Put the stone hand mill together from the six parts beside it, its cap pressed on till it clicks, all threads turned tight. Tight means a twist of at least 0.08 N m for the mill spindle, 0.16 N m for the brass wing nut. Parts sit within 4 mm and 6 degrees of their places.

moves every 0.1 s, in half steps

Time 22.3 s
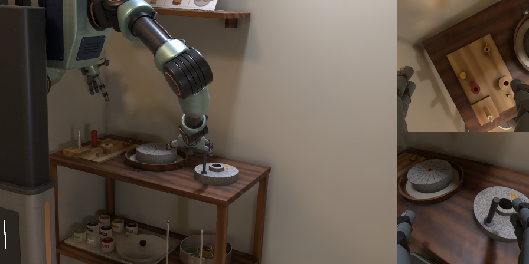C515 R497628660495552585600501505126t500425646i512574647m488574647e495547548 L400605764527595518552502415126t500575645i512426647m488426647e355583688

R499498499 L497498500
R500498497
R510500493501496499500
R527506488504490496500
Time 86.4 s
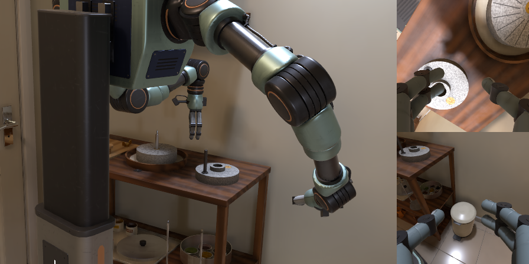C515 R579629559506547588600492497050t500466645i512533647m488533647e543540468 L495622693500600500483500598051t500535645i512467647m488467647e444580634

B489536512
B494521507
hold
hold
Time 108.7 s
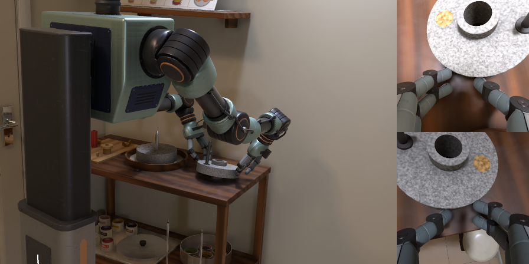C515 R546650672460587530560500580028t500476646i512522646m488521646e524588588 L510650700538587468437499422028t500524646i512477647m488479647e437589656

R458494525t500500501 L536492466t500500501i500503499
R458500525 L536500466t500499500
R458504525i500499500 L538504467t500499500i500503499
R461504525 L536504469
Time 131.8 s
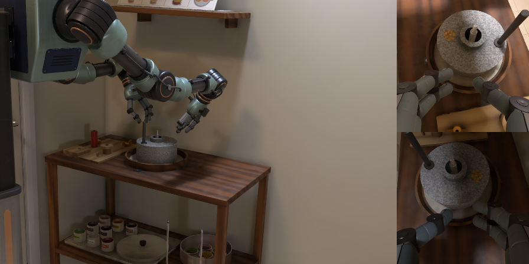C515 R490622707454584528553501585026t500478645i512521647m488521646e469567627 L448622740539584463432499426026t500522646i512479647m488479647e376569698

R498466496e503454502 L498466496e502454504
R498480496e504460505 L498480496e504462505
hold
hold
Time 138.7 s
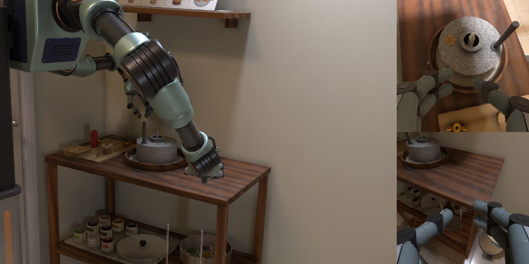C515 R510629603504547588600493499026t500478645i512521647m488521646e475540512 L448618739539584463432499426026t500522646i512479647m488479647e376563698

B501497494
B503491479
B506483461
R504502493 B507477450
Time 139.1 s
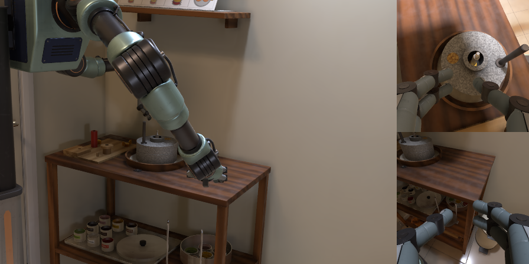C515 R514628591512547587599492491026t500478645i512521647m488521646e473540505 L463618732536584460427499432026t500522646i512479647m488479647e386563696

B507475448
B506480459
B504489476
hold
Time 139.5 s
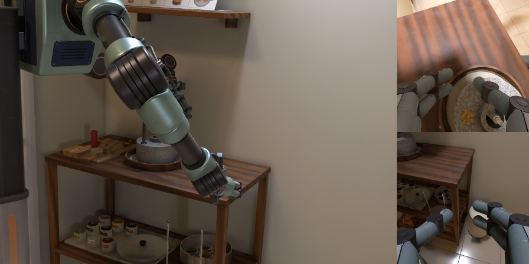C515 R522630571520547586598493481026t500478645i512521647m488521646e470540489 L487618716531585457420499440026t500522646i512479647m488479647e407563690

hold
hold
hold
hold
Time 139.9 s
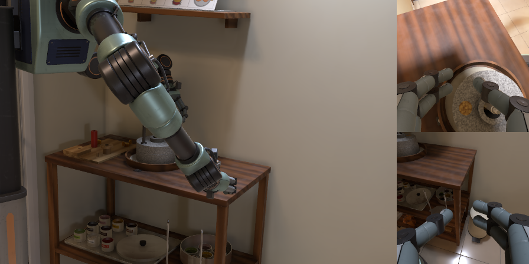C515 R519629573521547586598492481026t500478645i512521647m488521646e469540490 L483618719532584456420499440026t500522646i512479647m488479647e406563691

hold
hold
hold
hold
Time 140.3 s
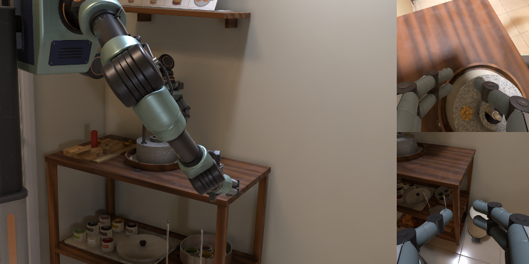C515 R521629572520547586598493481026t500478645i512521647m488521646e469540490 L485618718532584457420499440026t500522646i512479647m488479647e406563691

hold
L488494497510516496500t500508500i500492500m500492500
L480488492525536493500t500516500i500483500m500484500
L470484488536552491500t500522500i500478500m500478500
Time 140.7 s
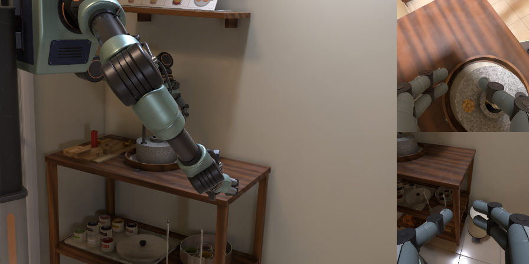C515 R521629573520547586598493481026t500478645i512521647m488521646e469540490 L482616718528588462411509456047t500533646i512468647m488468647e405566689

L460480488544564487500i500483500
L453480488546572486500
L451480489548576487500
L452480490550576488500
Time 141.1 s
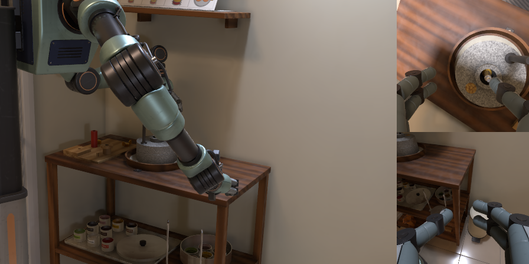C515 R520629572520547586598493481026t500478645i512521647m488521646e469540490 L472613715522596482404524514073t500546646i512456647m488456647e401575678

L454480490551574486500
L455480489549574485500
L452482490548574487500
L451482489550576488500
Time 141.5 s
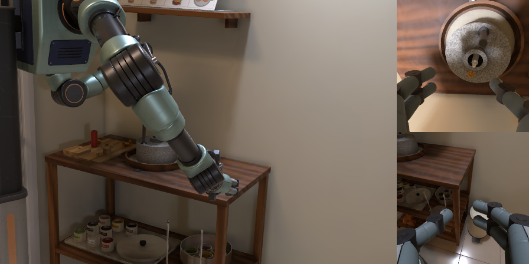C515 R520629572520547586598493481026t500478645i512521647m488521646e469540490 L462609714529596505430517570073t500546646i512455647m488455647e392585664

L452482491548574487500
L452482491546572486500
L455484493544566487500
L464488494536554491500
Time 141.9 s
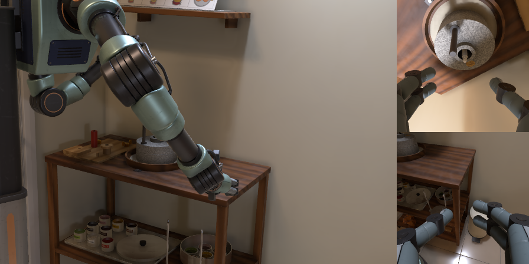C515 R520629572520547586598493481026t500478645i512521647m488521646e469540490 L453605712544588518475492597073t500546646i512455647m488455647e378591655

L475492497525538493500
L488496497512518496500
hold
hold
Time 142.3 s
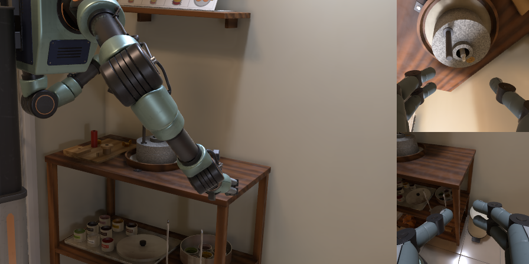C515 R520629572521547586598493481026t500478645i512521647m488521646e469540490 L451604712548585520487485598073t500546646i512455647m488455647e371592653

hold
hold
hold
L495500502
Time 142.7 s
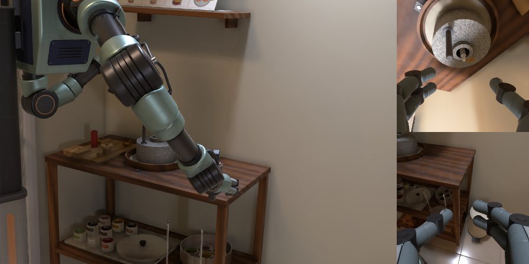C515 R520629572521547586598493481026t500478645i512521647m488521646e469540490 L451604712548585520486485598073t500546646i512455647m488455647e371592653

L496500505
hold
hold
hold
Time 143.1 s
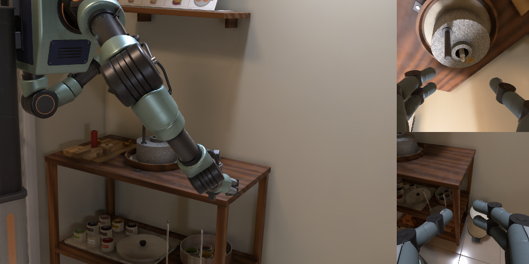C515 R520629572520547586598493481026t500478645i512521647m488521646e469540490 L451605712548585520486485598073t500546646i512455647m488455647e371592654

L509520506495500513500
L523542513490500526500
L534556518485500537500
L539564520481500542500
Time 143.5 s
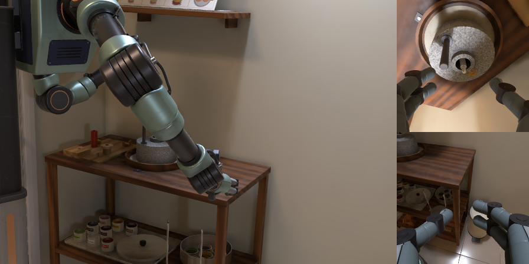C515 R520629572521547586598493481026t500478645i512521647m488521646e469540490 L457615715529595512489491599073t500546646i512455647m488455647e382590658

L539566520481500542500
L531562519484500539500
L525556514487500533500
L514546508492500520500
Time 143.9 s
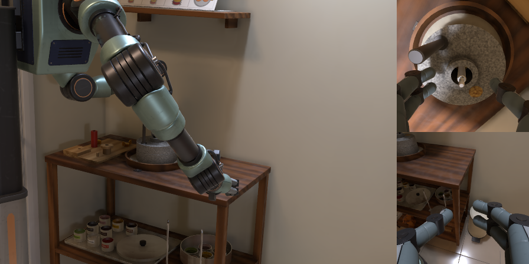C515 R521629573520547586598493481026t500478645i512521647m488521646e469540490 L463627718504600501490499600073t500546646i512455647m488455647e399580668

L506538502496500509500
L498530499
L496522500
L496514500
